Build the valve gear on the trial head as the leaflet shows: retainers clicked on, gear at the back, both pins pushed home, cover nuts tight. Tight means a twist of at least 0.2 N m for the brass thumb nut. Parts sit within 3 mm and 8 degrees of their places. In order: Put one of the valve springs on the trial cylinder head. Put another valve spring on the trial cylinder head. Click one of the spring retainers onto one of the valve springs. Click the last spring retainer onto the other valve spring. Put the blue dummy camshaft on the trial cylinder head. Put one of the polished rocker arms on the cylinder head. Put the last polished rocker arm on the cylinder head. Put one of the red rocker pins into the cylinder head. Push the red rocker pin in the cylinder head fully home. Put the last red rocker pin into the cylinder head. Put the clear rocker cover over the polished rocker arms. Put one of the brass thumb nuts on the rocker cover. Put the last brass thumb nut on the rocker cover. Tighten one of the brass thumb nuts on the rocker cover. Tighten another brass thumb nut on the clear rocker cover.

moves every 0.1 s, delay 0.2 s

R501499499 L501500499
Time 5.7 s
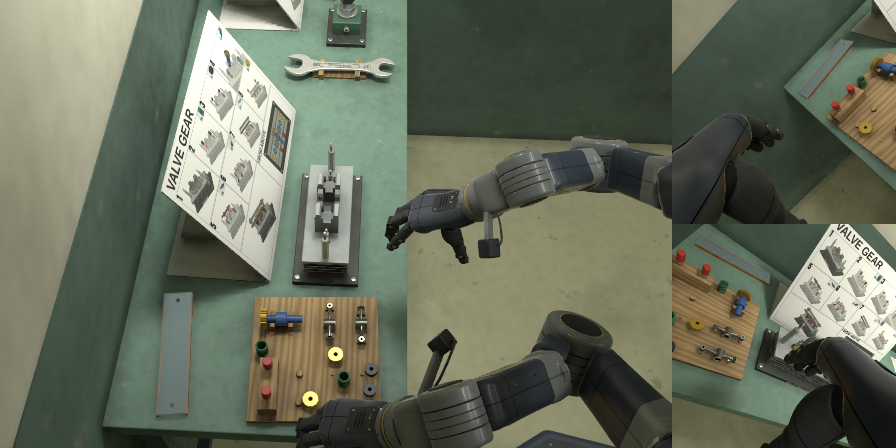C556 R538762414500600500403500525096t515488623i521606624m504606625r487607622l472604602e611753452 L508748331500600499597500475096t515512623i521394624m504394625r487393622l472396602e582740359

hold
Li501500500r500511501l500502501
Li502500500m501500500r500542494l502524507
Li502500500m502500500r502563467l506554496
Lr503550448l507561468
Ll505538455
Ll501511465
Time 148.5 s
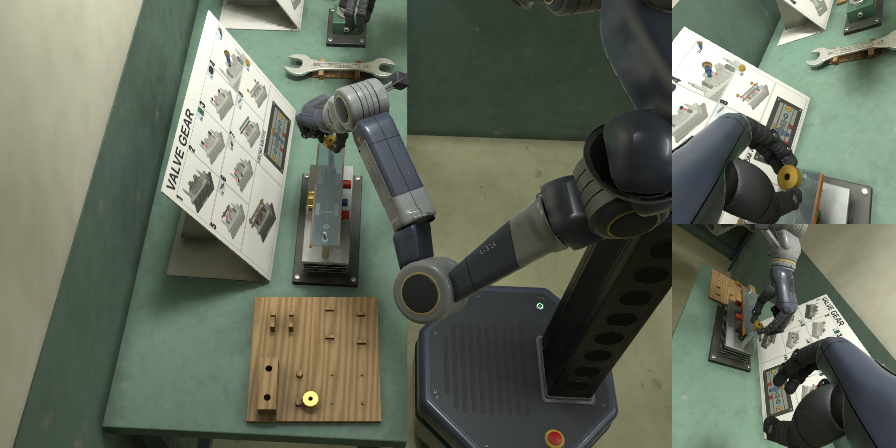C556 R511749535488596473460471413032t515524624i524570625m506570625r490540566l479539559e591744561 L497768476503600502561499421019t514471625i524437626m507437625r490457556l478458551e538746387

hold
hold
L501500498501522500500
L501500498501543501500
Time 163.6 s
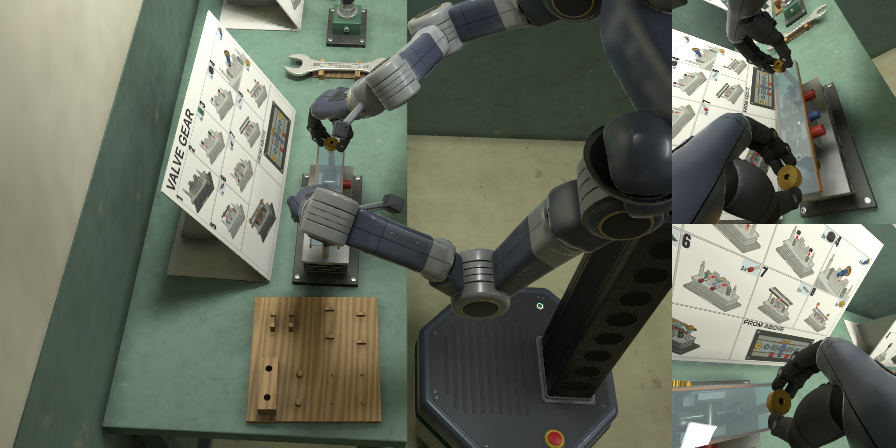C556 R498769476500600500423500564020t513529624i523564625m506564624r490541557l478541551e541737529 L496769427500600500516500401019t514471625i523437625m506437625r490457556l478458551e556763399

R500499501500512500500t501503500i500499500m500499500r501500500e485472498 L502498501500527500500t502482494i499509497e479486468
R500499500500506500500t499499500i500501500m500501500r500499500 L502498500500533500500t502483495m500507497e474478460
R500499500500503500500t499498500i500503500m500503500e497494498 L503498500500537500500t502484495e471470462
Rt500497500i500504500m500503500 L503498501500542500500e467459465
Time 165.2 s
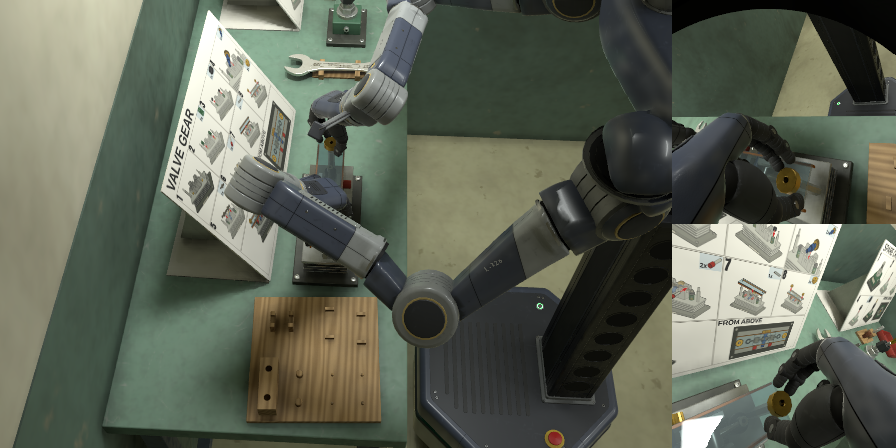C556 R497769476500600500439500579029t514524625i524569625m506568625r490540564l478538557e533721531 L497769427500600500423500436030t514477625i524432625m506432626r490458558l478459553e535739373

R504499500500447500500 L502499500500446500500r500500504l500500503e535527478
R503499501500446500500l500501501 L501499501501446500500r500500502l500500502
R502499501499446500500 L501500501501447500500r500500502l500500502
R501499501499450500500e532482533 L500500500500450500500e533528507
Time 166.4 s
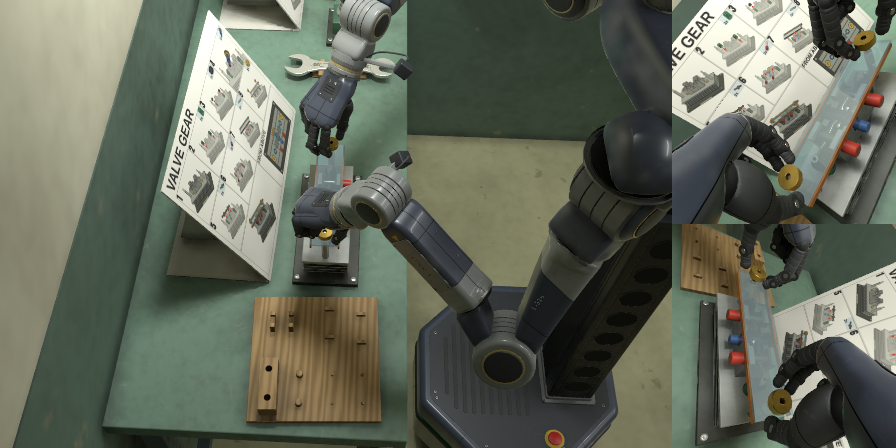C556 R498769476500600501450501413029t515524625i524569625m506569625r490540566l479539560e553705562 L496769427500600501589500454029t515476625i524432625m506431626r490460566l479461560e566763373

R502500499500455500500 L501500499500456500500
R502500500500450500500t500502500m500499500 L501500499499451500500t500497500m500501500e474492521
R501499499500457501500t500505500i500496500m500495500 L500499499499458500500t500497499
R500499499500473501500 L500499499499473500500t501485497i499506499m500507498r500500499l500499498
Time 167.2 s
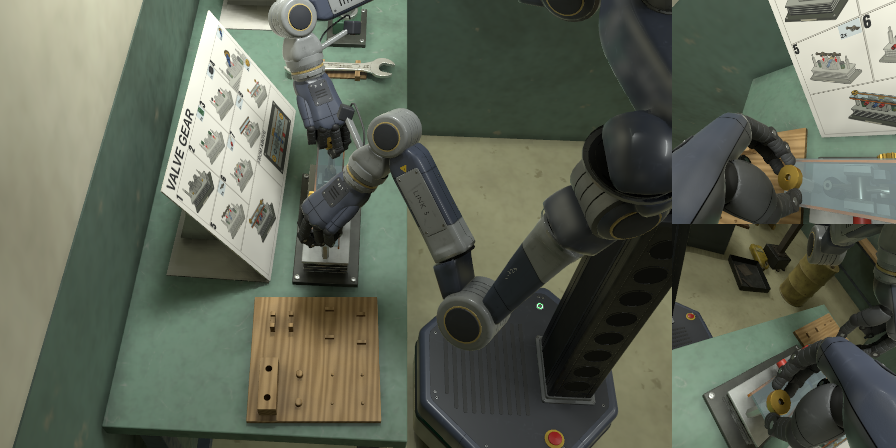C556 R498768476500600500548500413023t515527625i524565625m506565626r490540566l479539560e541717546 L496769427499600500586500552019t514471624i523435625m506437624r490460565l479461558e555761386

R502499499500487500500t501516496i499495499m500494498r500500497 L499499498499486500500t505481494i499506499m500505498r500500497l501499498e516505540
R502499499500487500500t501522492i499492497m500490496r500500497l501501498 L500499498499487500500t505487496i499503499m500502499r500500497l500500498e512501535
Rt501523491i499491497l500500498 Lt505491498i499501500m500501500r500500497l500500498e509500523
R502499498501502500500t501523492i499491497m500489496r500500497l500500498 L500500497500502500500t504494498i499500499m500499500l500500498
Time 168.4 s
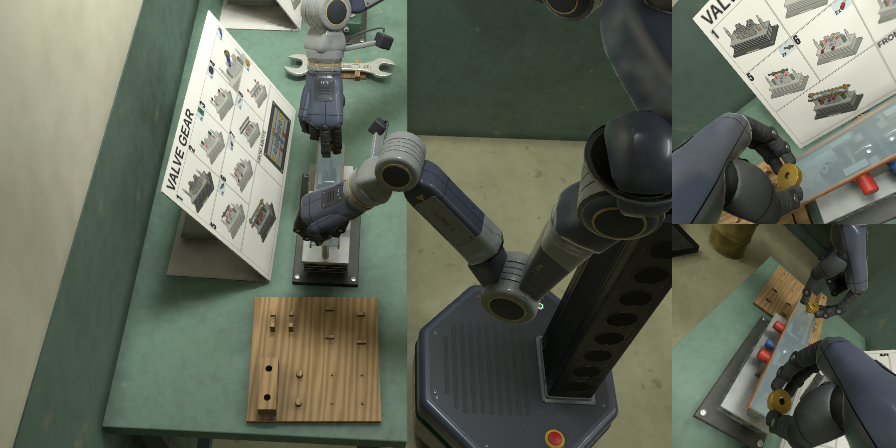C556 R498769477500600501479501402019t515530624i524564625m506565625r490541557l478541551e554717559 L496769427500600499599499484019t516469624i523435625m506436624r490458557l478459552e573770400

R500500500500538500500t499509498i499498500 L500499500500538500500t500481494m500508497
R500500500500538500500t500511497i499497499 L501499500500538500500t501482494i499509498
R500500500500540500500t500513497i499496499m499494498 L501499500501540500500t501484495i499508498m500507497
R499500501500542500500t500512497 L501499500501541500500t501486496i499506498m500506498
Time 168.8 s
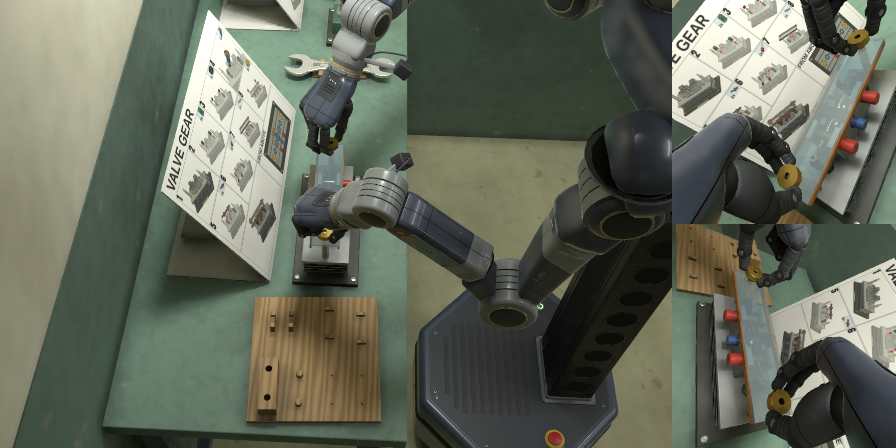C556 R498769476501600500428501431020t515529624i524564625m507565625r490543556l478542551e556715561 L496769427500600499571499430019t515470624i523435625m506436625r490457556l478458551e567768397

R499500501501546500500 L502499501500545500500t501488496m500505498
R499500502501550500500m500495499 L502499501500549501500t501489497i499505499e465481489
R499500502501549501500 L502499501500549500500t502490497i500504499e465477479
R500500503501546500500t500511497i500498499m500496499 L502498501500546500500t502485496i499505499m500506498e466471468
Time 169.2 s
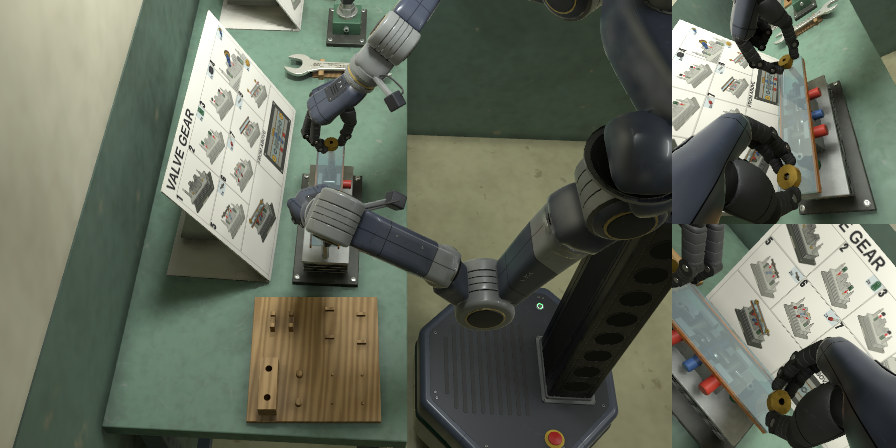C556 R498769476501600500400501491019t515529624i523563625m506564625r490543556l478542551e548724552 L496769427500600499512500401020t514471624i523436624m506436625r490457556l478458551e554761393

R500500503501546500500t500510497m500497499 L503498501501545500500e465463463
R501500503502549499500t500509498i500499500m500498499e473502457 L503499501501547500500e463454466
R502500503501542499500t500506499i499500500m500499500e475486468 L503499500500539500500t501492498i500503499m500503499e469456477
R501500503501523500500t500501500i499500500m500500501e484483484 L503499500500521500500t501499500i501500500m500501500
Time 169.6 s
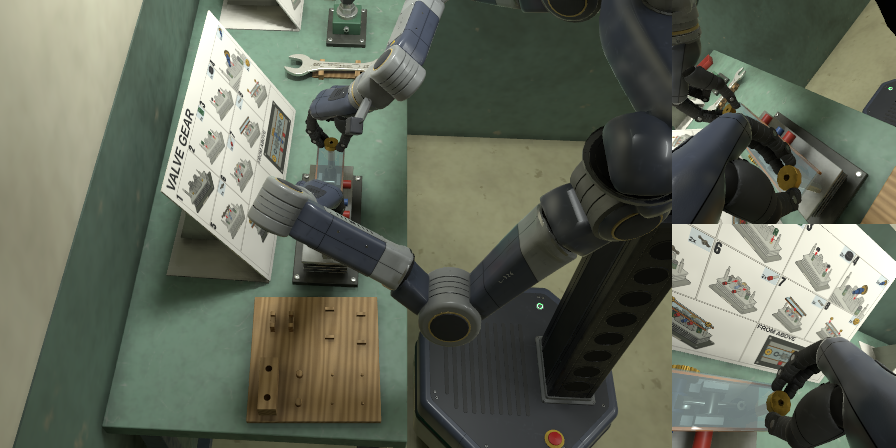C556 R497769476500600499414500551020t515528625i524563624m506563625r490543556l478542551e540728538 L496769427499600500450499413020t514471624i523436625m506436625r490457556l478458551e543751382

R502500503501508500500t500499500i500501500m500501500 L503498500500507500500t501502500i500498500m500499500e493490498
R502499502501502499500t501499500i501503500m500503500 Lt501503500i500497500m500498500
Rt500499499i501504500m500504499 Lm500497500
Ri500502500m500503500 Li500499500
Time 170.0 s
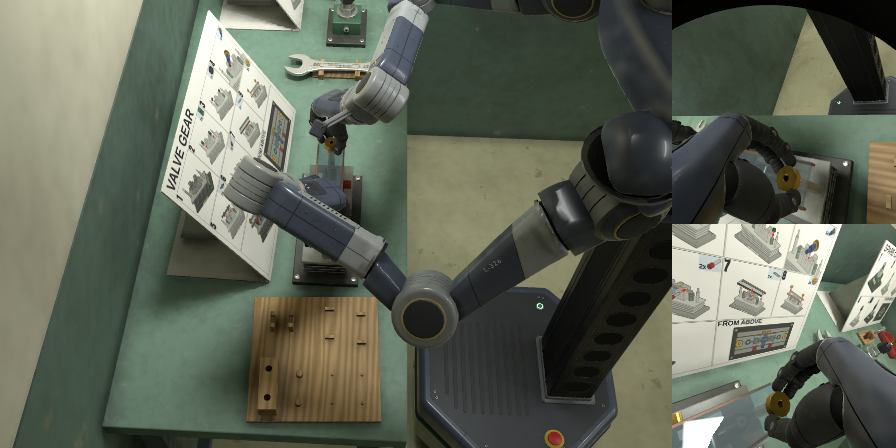C556 R497769477499600500441499580023t515525625i523563624m506564625r490543556l478542551e533724530 L496769427500600500421500438022t513473624i524436625m506435625r490457556l478458551e534739375

hold
Ri500499500 L501500502t501501500i500499500r500501502l500502504
Lm500499500r500502506l500501503
L502499502r500502506l501502506
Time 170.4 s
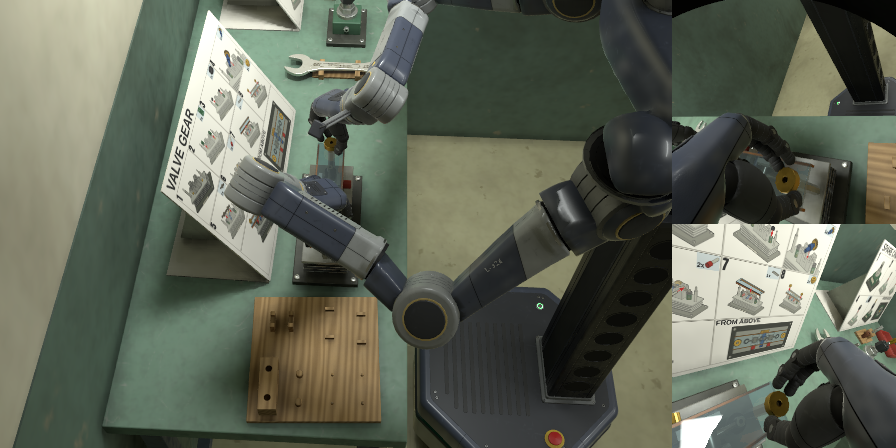C556 R497769477500600500441500581028t515524624i524566624m506568625r490543556l478542551e533724529 L496769427500600500422500438026t513474624i523433625m506432625r490457556l478458551e535739375

L502499503r500500502l501500503
Lr500500502l500500503
Lr500500502l500500502
Lt500499500r500501503
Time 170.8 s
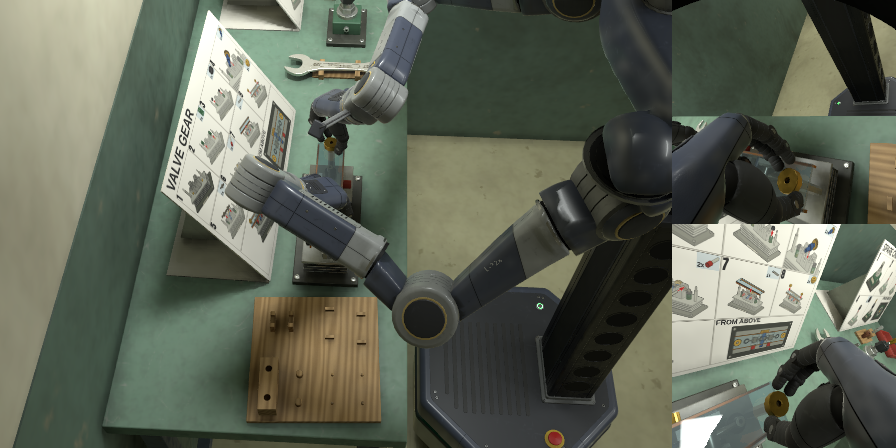C556 R497768477500600500441500581028t515524624i524566624m506568625r490543556l478542551e533724529 L497769428499600500422499438029t515476624i523432625m506431625r490459562l479460557e534739376

Lr500500502
R501500500500488500500e500485512 L500500500500488500500e503500490
R501500500500466500500e506472530 L500500501500466500500r500500501e514504472
R501499500500451500500i500501500m500501500r500499502l500499501 L501499501500451500500
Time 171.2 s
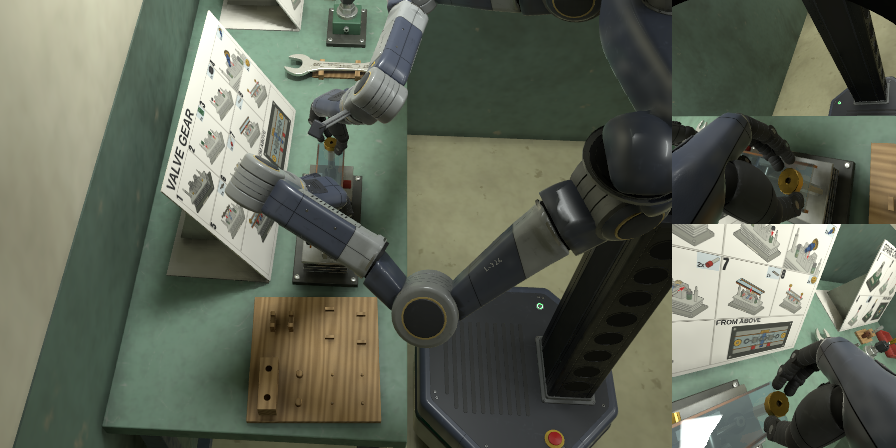C556 R497769477500600500439500579027t515524624i524566624m506568625r490543556l478542551e533721531 L496769428499600500423499436029t515476624i523432625m506431625r490460565l478460558e535739374

R502499499499447500500 L502499501500447500500l500501501e534526479
R502499500499446500500l500500501 L501499501501447500500
R502499500500446500500r500499502l500500503 L500499501501447500500
R501499500499450501500i500501501r500498503l501499503 L499499501500450500500t501499500e532528506
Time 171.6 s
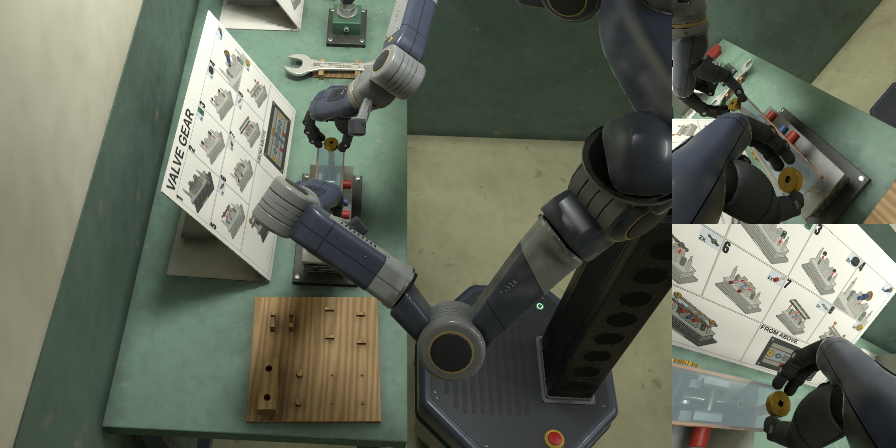C556 R497769476501600500402501518028t515524624i524566624m506568625r490542558l478541552e543712551 L496769428500600499485499401029t514476624i523432625m506431625r490460565l478461559e550749364

R501499500499456501500i500502501r500499506 L499500500500457500500i500499501
R501499500499461500500l501498503 L500500500500462500500
R500499499499464500500l501499503 L501500500500465500500
R499498500499467501500r500500502l501499503 L501500500500467500500t501498500
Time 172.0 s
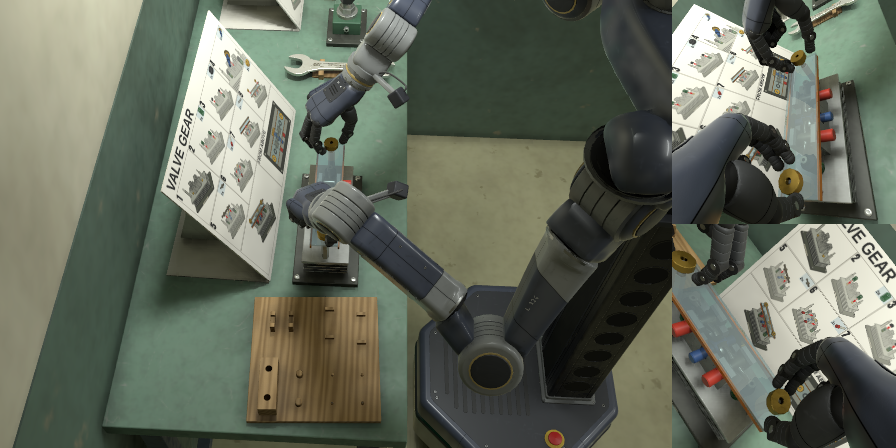C556 R498769476500600501414501448029t515524624i524568625m506569625r490540562l478540555e553705561 L495769428500600500554500416030t514477625i523431625m506431625r490460565l478461559e561759368

R500498500499469500500r500500502 L501500500499468500500
R500499500499468500500l500500502 L501500500499467500500t501497500
R501499499499463501500e496539491 L500501499499464500500e495503512
R502499499500459500500e491549482 L500501499499461499500t501497499
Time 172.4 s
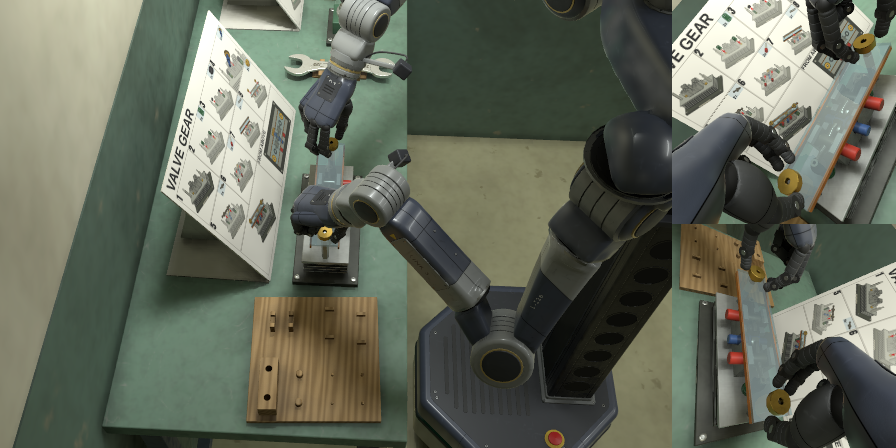C556 R498769476500600501450501413029t515524624i524568625m506569625r490540566l479538558e553705561 L495768428500600501589501454030t515476625i523431626m506431625r490460565l478461559e565763374

R502500499500455500500 L501500499499456499500
R501501500500450500500i500499500 L501500499499450499500t501497499i500502499m500501500
R501500500500458500500t500504500i500496500m500495500e471496473 L501500499499458500500
R501499499500475500500 L501500499498475500500t501487497i499507498m500506498r500500499l501499499
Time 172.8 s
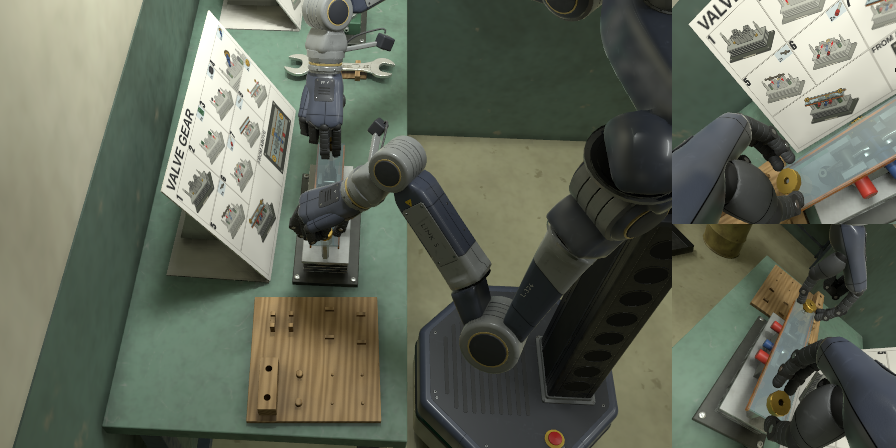C556 R498769476500600500503500400029t515524624i524568625m506569625r490540566l479539560e549718555 L495769428500600501600500506029t515475624i523431626m506431625r490460565l478461559e561763379

R502499499501485501500t500504500i500497500 L501499499498485500500t502473491i499513496m499512495r500500497l501499498
R502499499501488501500i500498499m500499499 L501498499499488500500t505460482i498519494m499518492l501499497e496500514
R501499499501488500500t501515496i499493498m500494497r500500498l500501498 L499498499500488500500t505461481i498517494m499517492r500500497e506506527
R500499499500488500500t502525491i498489496m500489495r500500497l501500497 L499498499500488500500t505462481i497517494m499518492r500500497l500500498e516511540
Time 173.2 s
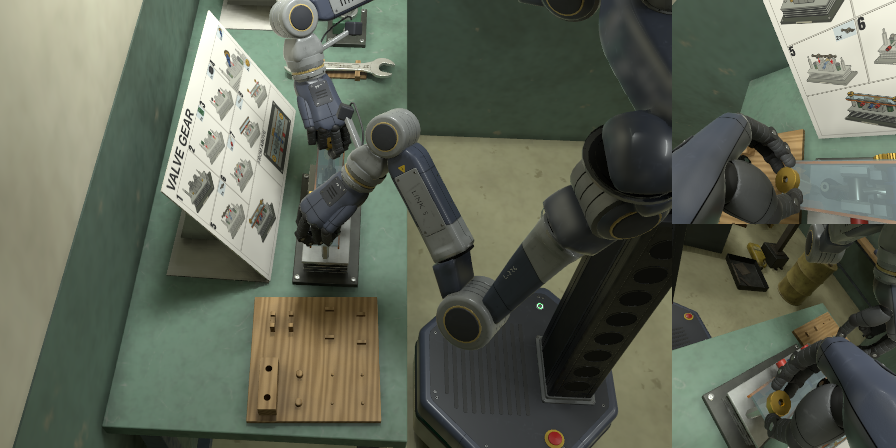C556 R498769476500600500549500413023t515527624i524564625m506565625r490540566l479539560e540717546 L496769428500600501586500552019t515470623i523438624m506436624r490460564l479460558e555761388

R501500499500488500500t502525491i498489497l501501497 L500499498499488500500t504465484i498513495m500516493r500500497l500500498e518509542
R501499499500489500500i498489497m500488496r500500497l501501497 L500499497499488500500t503470488i498510497m500513495r500500497l500500498e515504536
R501499498501489500500t500522493m499489496r500500497 L501500497499488500500t502477492i499507498m501509497r500500497l500499498e511501531
R501499498501493500500t500519494i499491497m499490496l500500498 Lt502483495i499504499m500506498l500499498e507500521
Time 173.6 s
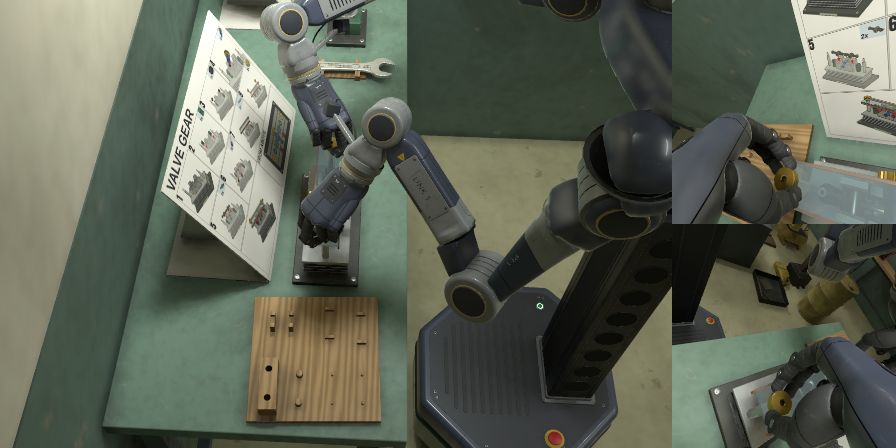C556 R498769477500600500564500423018t517530624i523562625m506564624r490540563l479540556e537716541 L495769428500600501575500567017t515470624i523440624m506436624r490460560l479460555e562765404

R501499498500500500500t499515495i499494498m500493497r500500497l500500498 L501500497500501499500t501488497i500502500m500504499r500499498l500499498
R501500498500517500500t498511497i500496499m501495498l500500498 L501501498500517499500t501492498i499500500m500503499l500499498
R501500498501537501500t498507498i500498499m501497499r500501497l500501498e523507528 L501501498500537500500t500494499i500499500m500501500
R500500499501549501500t499506499i500499500m500498500l500501498 L501500499500550500500t499494499r499498499
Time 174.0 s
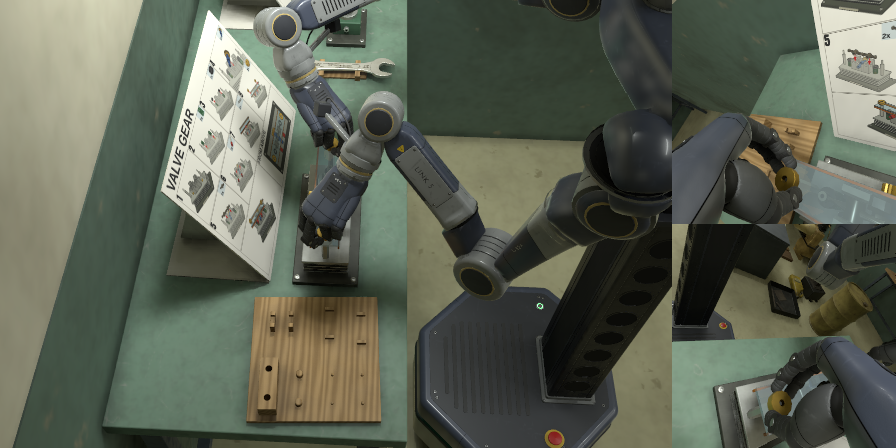C556 R498769477500600500570500428018t516529624i524561625m506563625r490540560l479540554e536715540 L495769428500600501570500572019t515471624i523439625m506436624r490460558l478459553e564765409

R500500499500553500500t500505499e534505533 L501500499500553500500t498492498i500501500m500502500
R499500499499550500500t501506499m499496499r500502499 L500501499500551501500t498490497i499503499m500503498
R499500499499545500500i499498499e524494521 L499501499500547501500
R499500499500542500500t500505499 L499500499500543501500t498489497i500504499m500505499
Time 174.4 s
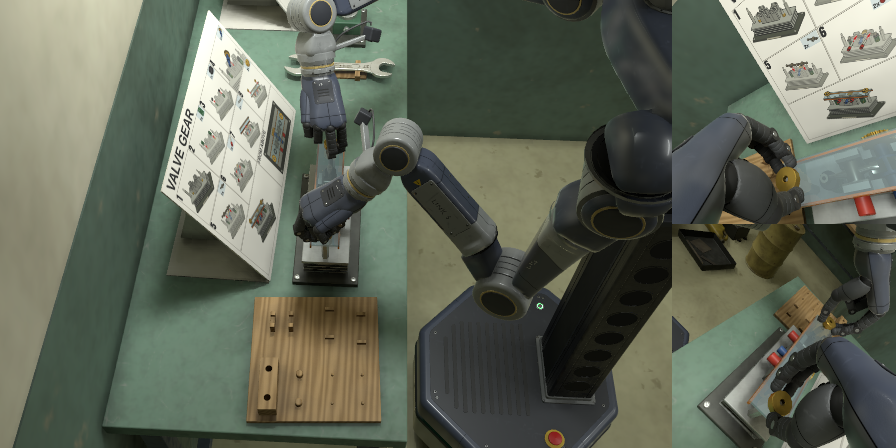C556 R498769476500600501509501400020t514528624i524562625m507565626r490541558l478541552e548718554 L496769428501600501599499513020t517471624i524437625m506435625r490458556l478458551e571769402

R499500500500540500500l500500501e511493510 L499500499500541501500t498484496i500505499m500506499
R499500500500539500500 L499500499501539501500t499480494i499507498m500508498
R499500501500538500500t500507498i499497499m500495498 L499500499501539500500t498482495i499505499m500506498
R499500501500539500500t500508498i499496499l501501499 L499500500500540500500t498486496i499503499m500504498
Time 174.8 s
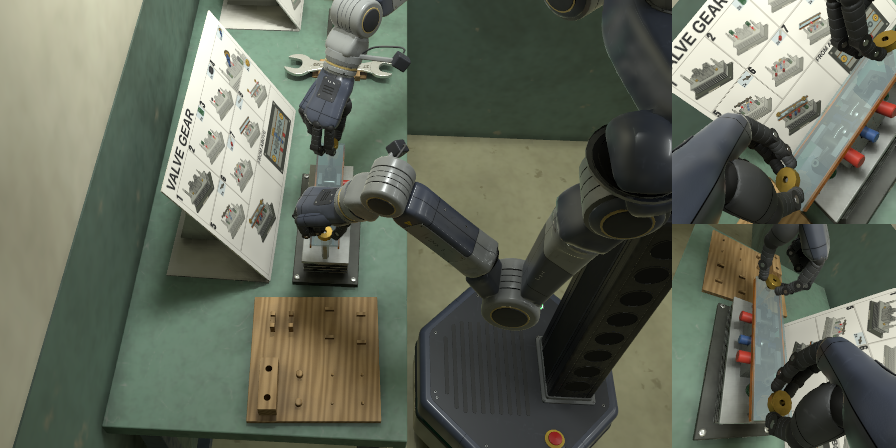C556 R498769476500600500440500420020t515528624i524563625m506565625r490543557l478541552e556715562 L496769428500600500582500443019t517472624i524439625m506437625r490457556l478458551e570769397

R499500501500541500500t500509498m500494498r500500499 L499500500500541501500t497489497i500502500m500503499r500499499
R499500502500545500500t500510498i499495499m500493498 L499500500501546501500t496492498i500501500m500502500
R499500502501550500500t500510497 L499500501501551501500t496493499m500501500r500500501
R499500502501550500500t500509498e469516462 L499499502501550501500t496495499i499500500l501500501e464475483
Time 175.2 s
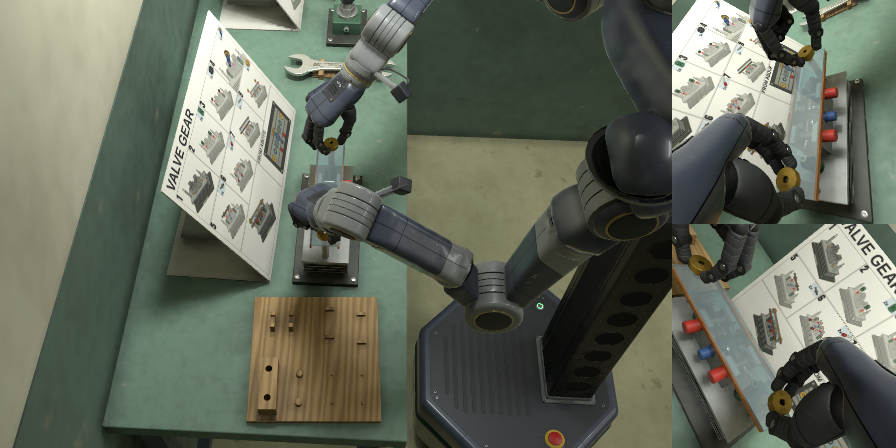C556 R498769476500600500408500461020t515529624i524563625m506565625r490543557l479542551e554719559 L496769428500600500543500410019t517471624i524439625m506437625r490457556l478458551e562766395

R500501503501547500500t500507498i499496499m500495498 L499499502500547500500t496495499m500500499r500501502l501501502e465472475
R501500503501545500500t499505499i500498500m500497499 L500500502500546500500t497495499i500499500r500501503l501501503e464466469
R502500503500546499500t499504499i500499500m500499499r500500501l500499501e477507459 L500499502501548500500t497496499m500499500r500501503l500501503e463456468
R502501503500543499500t499503500i499500500m500499500l500500501e476489467 L501500501501544500500t498497499e466453475
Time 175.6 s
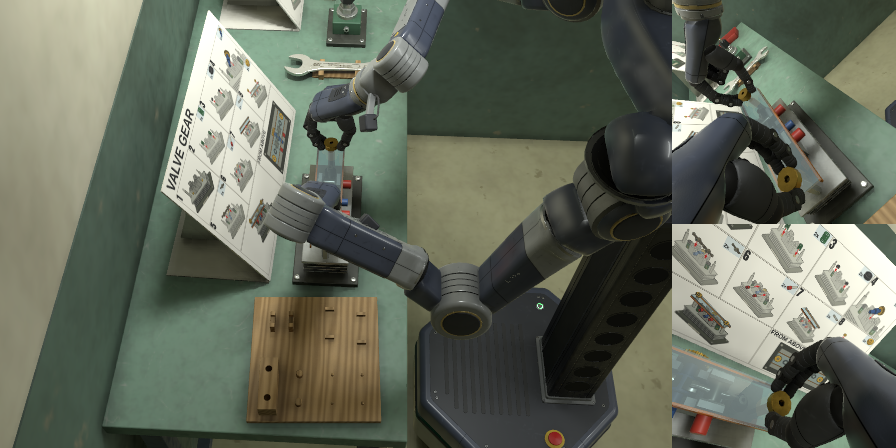C556 R497769476500600500409500541020t515528624i524562625m506564625r490543556l479542551e540728539 L496769428500600499463499407022t517473625i523437625m506436625r490458558l479459553e543752384

R503501503501527500500t500501500i499500500m500499500r499500500l500501500e482482482 L501500501501527500500t500499500r500500499l500500499e479468487
R503499502501510500500t501500500i500501500m500501500r500500499l500501499 L502499501501511500500t501501500i499500500
R502499502t501499500i500502500m500502500 Lt501503500i499499500m500498500
R501500501500500500500t500498500i500503500m500504500 L502499500t501504500i500498500m500496500r500499499
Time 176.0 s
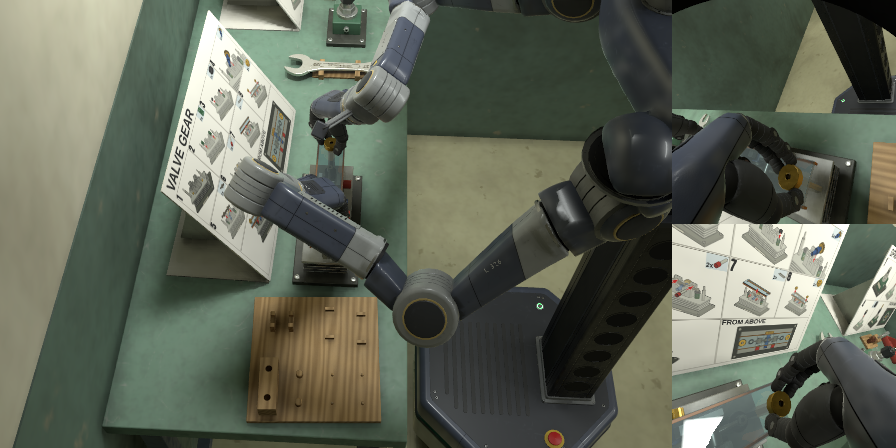C556 R497769477500600500440500580022t515526625i523563625m506564625r490543557l478542551e533724529 L496769428500600500422500437023t516473625i524435626m506435625r490458559l478460554e534739377

Li500497500m500498500
Rt500499499m500502500 Lt500501500i500497500m500499500r500500501
Lt499500500m500499500l500500502
R501499500 Lt498499500r500500502
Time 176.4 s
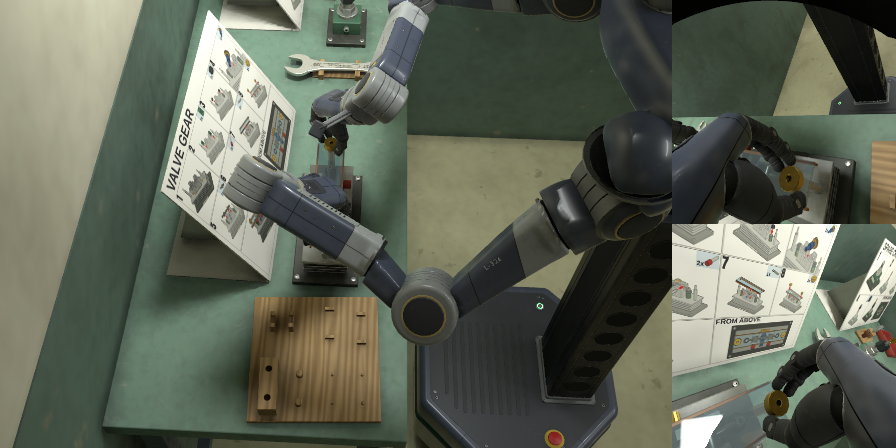C556 R497769477500600500441500581028t516524624i524566626m506568625r490543556l478542551e533724529 L496769428500600501421500438030t517477625i523432626m506432625r490458559l478459553e534739377

Ri500502500m500501500r500499502l500500501 L501499499r500500502l501502503
R501499499t499501500r500497503l501498505 L502499498l501502503
Rr500498506l500498503 Lr500503504l501501503
Ri500501500r500499504l501498505 Lr500502504
Rl500500503 L501499500
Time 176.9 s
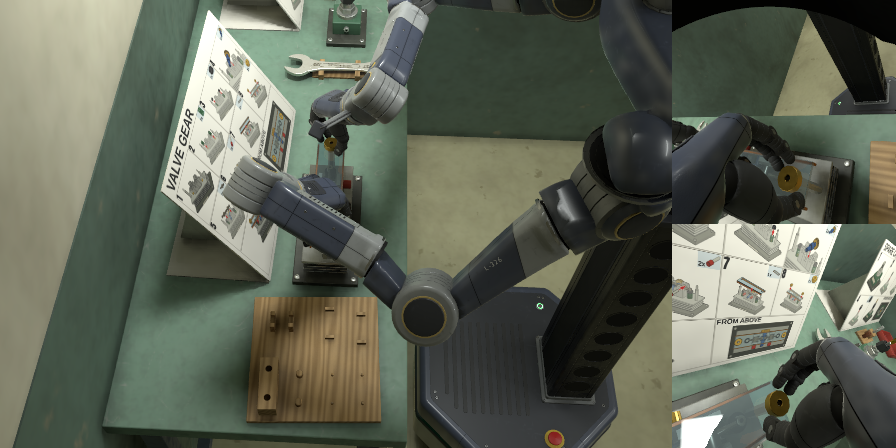C556 R497769477500600500441500580029t515524624i524568626m506569625r490540560l478541554e533724529 L496769427500600501421500438030t515476625i523431626m506431625r490459562l479461557e535739376

Rr500500502 Lr500500502l500500501
R501499500500488500500r500500502l500500502e499483511 L501499500500488500500l500500501e502497487
R501499500500466500500r500500502e505471530 L500500500499466500500e514503469
R502499500500452500500r500500502 L501500500500451500500
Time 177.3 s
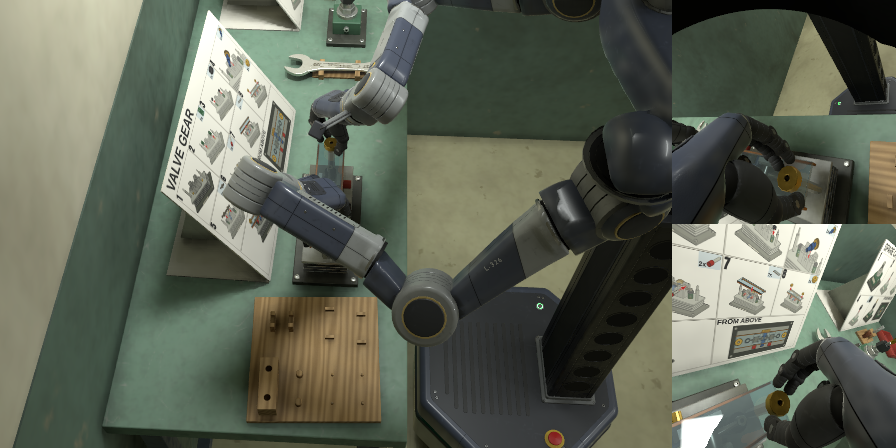C556 R497769476500600500435500576029t515525624i524569626m506569625r490540563l478540558e533721531 L496769427500600500426500433030t515476625i523431626m506431625r490460566l479461559e535739374

R503499500500447500500r500500502l500499501 L502499501501447500500e535527478
R502499500499446500500 L501498501500446500500t500499500
R501499500499446500500 L501499501500446500500
R501499500499449501500e531482532 L500500501501450500500e534529507
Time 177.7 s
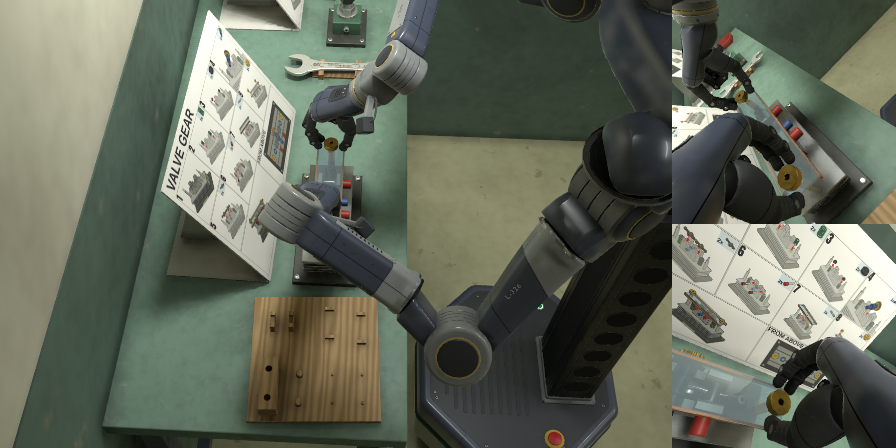C556 R498769476501600501400501508029t515525624i524569626m506569625r490540565l478539559e543713551 L496769427500600499495499400030t515476625i523431626m506431625r490460566l479461559e550749364

R501499500499456501500 L500500500501457500500
R500499500499462500500 L500500499500462500500
R500499499499465500500 L501500499500465500500
R500499500499467501500 L501500499500467500500
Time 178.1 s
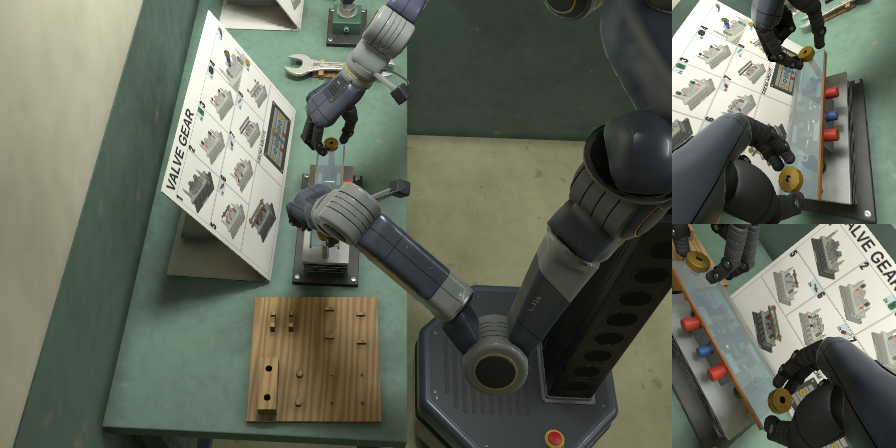C556 R498769476501600501414501448029t515525624i524569626m506569625r490540566l478539559e552706560 L495769427500600501554501416029t515475625i523431626m506431625r490460566l479461559e560758366

R500498500499468501500 L501499500499468499500
R499498500499467500500 L501499500499468499500
R500499499500463500500e495540490 L501500500500464500500
R501499498500460500500e492550483 L501500499500460500500
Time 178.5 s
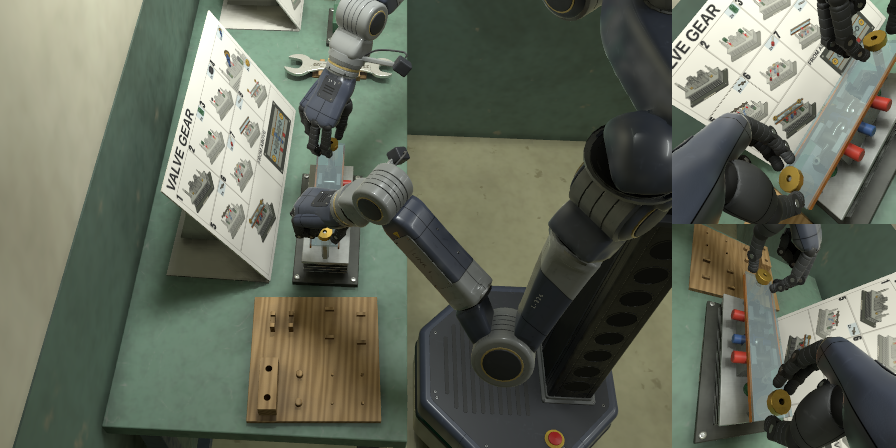C556 R498769476500600501456501410029t515525624i524569626m506569625r490540566l478539559e553705562 L495769427500600500591500459029t515475625i523431626m506431625r490460566l479461559e565763373

R502500499500455500500 L501500499499456500500
R502500500500450500500i500499500m500499500 L500500499499451500500t500497500i500502500e474492521
R501499499500458500500t500504500i500495500m500495500 L500500499499459500500t500495500i500505500m500504501
R501499499500475500500 L500499499499475500500t500498500
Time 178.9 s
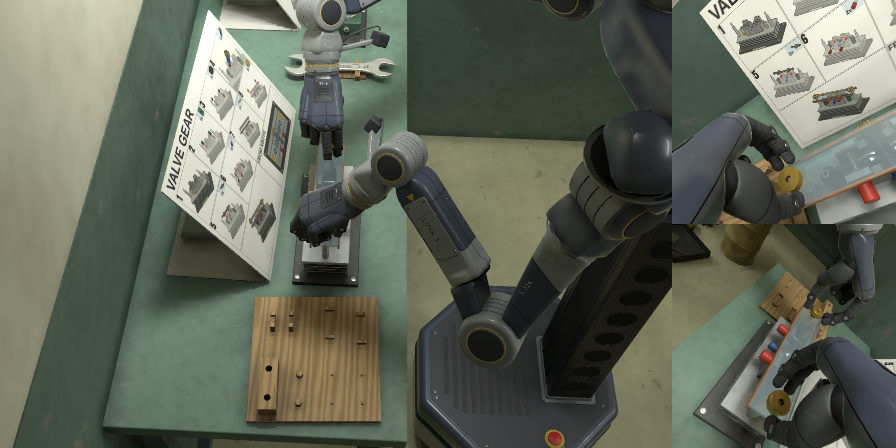C556 R498769476500600500523500403029t515525624i524568626m506569625r490540566l478539559e546718552 L496769427500600501597500526029t515475625i523432626m506431625r490460566l479461559e559763381

R501499500501486501500t500504500 L501499499500485500500t501496499i500501500m500499500
R502499500501489501500t500504499i500498499m500499499l501500500 L501499499500488500500t501495499i500501500m500502500e495499512
R502500499500489500500t501513496i499494497m500495497r500501498l501500498 L500499500500489500500t501494499e503504522
R501500499500489500500t502519494i499492497m499492496r500500497 L499498501500489500500t501494499e513509536
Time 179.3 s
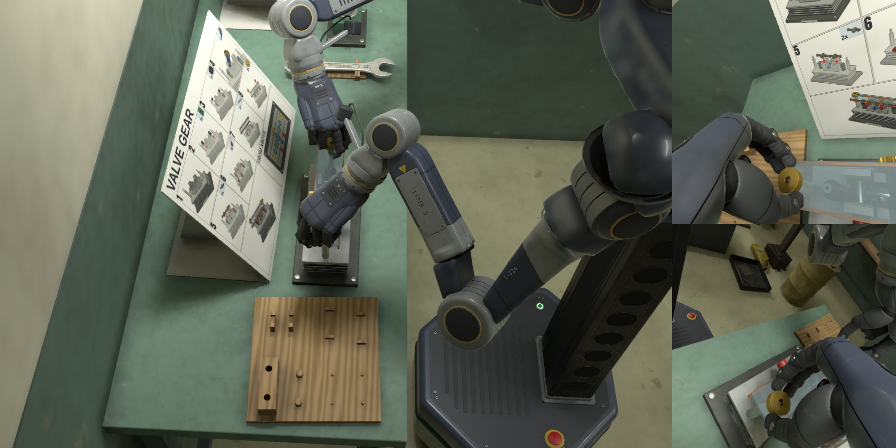C556 R498769476499600500549500413022t515527624i524564626m506565625r490540566l478539559e541717547 L495769427499600501586500552025t514474625i523435626m506433625r490460566l479461559e555761386

R501499499500488500500t501519494l501500497 L500500499500489499500t502493499e518510541
R501499499500488500500t501525491i498489497m499489496r500500497 L501502498499489499500e516507536
R501499498501489500500t501526490i498488496m500489495r500500497l501500498 L501501498499489500500t503492499e512503531
R501499498501491500500i498487496m500488495l500500498 L501500498500491500500t503492498e509501524
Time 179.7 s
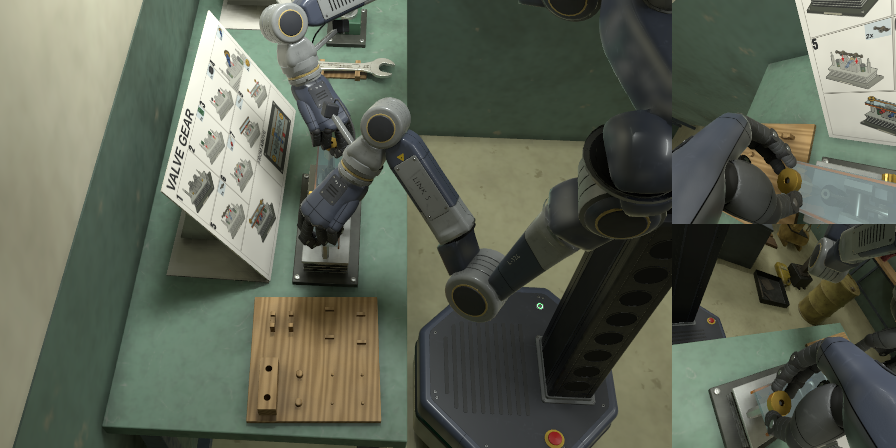C556 R498769477500600499565500424018t516529623i523562624m505563624r491540562l479539556e537716542 L495769427500600501574500567022t513473625i523436626m506436626r490460566l479461559e561765403

R501499498500498500500t501524491i499488496m500489496r499500497l500500498 L501501498500497500500t504492498
R502499498500510500500t500521493i499490497m500491497l500500498 L500500498500509500500t503492498m500500499
R501500498501529500500t499517495i499492498m500493498r500501497l500501498e518505522 L499500499500530500500t503492498
R501500498501545500500t500513496i499495498m500495498l500501498e528504533 L499501499500546501500i501501499
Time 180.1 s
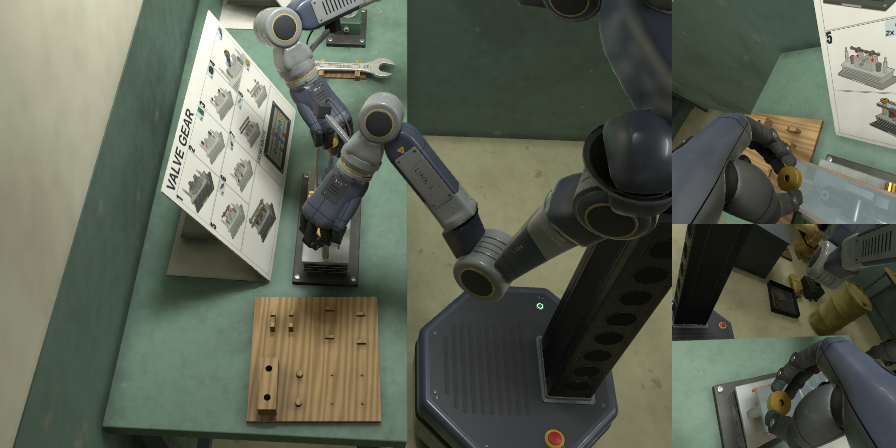C556 R498769476500600500566500425018t515529624i524561625m506563624r490540559l479539554e537716541 L496769427500600501573499569022t515472625i523436626m506436626r490460566l479461559e564766408

R500500499500552501500t500508498i499497499m501497499r500501498 L500500498500552501500t502491498m500501500
R500500499500552501500t500504499i499499500m501498500r499501499l500501499 L500500498500552501500t500491498
R499499499499547500500t501505499m500497499r499502499e527496524 L499499498501548501500t497495499i499501500
R499500499499543500500t501509498i499496499m500494498l500501500 L499499499501545501500t496493498i499504499m500504498r500499499l500500499
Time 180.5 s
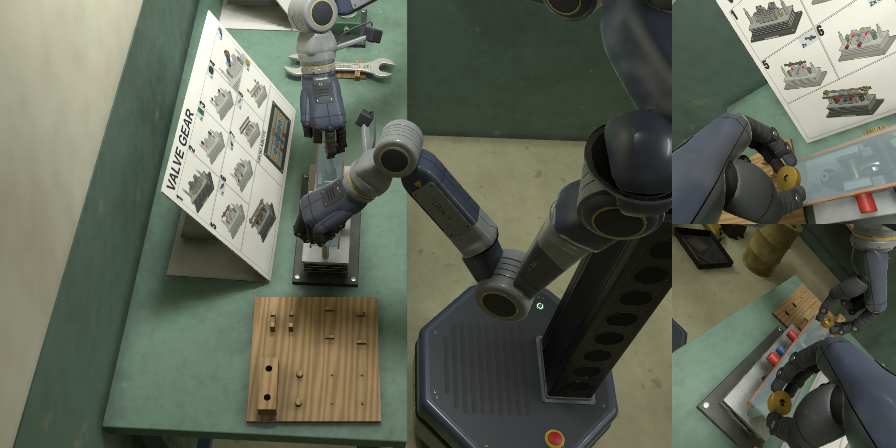C556 R498769476499600501498501400020t514528624i524562625m507565625r490541557l479540552e550718556 L496769427501600500600499502020t519470624i524436625m506435625r490460566l479461559e572770400

R499500500500541500500l500501500 L499500499501542501500t496489497i499506499m500506498r500500497l501500497
R500500500500538500500e508497506 L499499499501539501500
R500500500500537500500t501511497i499495498 L499499499501537501500t497489497i499504499m500504498r500500497l501499497
R500500500500538500500 L499499499501538501500t497491498i499503499m500503499r500500497l501500497
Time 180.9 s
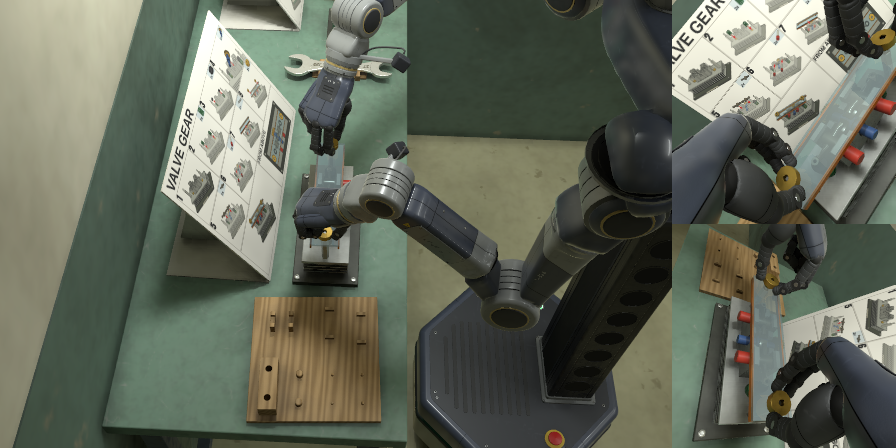C556 R498769476500600501440500420020t514529624i524562625m507564625r490543556l478542551e556715562 L496769427501600500582499442019t519471624i524437625m507436625r490460563l479461557e570769397

R500500501500540500500i499495499m499494498 L499499499501540501500t497493498i499502499r500500497l500500498
R500500501500542500500t502512497i499494498 L499499499501543501500m500502499r500500497l500500498
R499500501500547500500t502513497i499493498m499492497e476518474 L500499500501548501500t496494498i500502499
R499500501501551500500t501512497 L500498501501552501500t496493498r500499498l500499499e462478484
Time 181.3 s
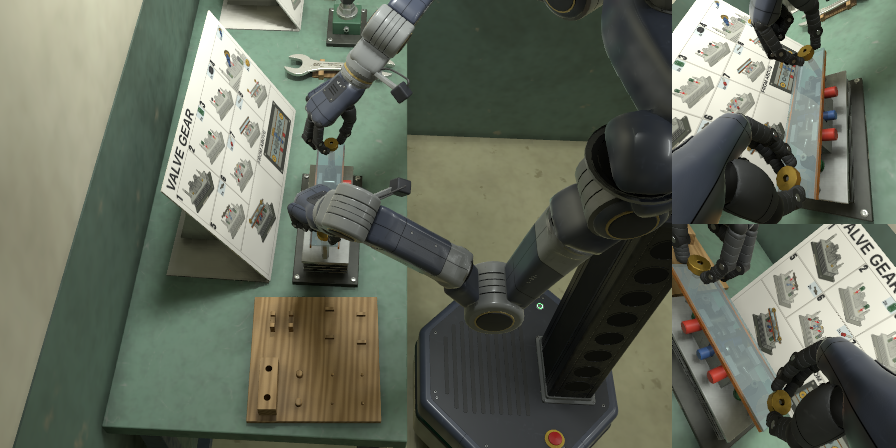C556 R498769476500600500408500461019t515529624i524563625m506565625r490543556l478542551e555718560 L496769427501600500542500409020t519471624i524437625m507436625r491460560l479461554e564766395

R500500502501553500500m500493498 L500498501501553501500t497489497i500504499m499504498l500499499e460470472
R501500502500553500500t501512497i499494498m500495498l500500499 L500498500501553501500t498484495i499505499m499505498l500499499e460462467
R501501503500552500500t501511497i499495498e474511454 L500498501501552501500t498482495i499506499m499506498r499499499l500499499e459453467
R502501503501546499500t501508498i499497499m500497499e474491463 L500499501501546500500t498488497i499504499m500504499e463451474
